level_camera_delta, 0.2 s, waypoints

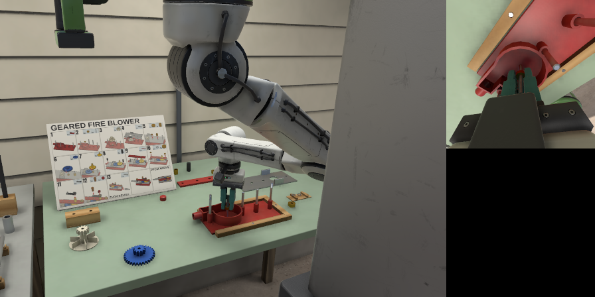R 35 550 1006, 0 100 0, 98 0 -17, 16. Base. Camera 609, 1 33 94, 100 -4 0

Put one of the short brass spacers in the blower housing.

R500524500500500500492 B500500500
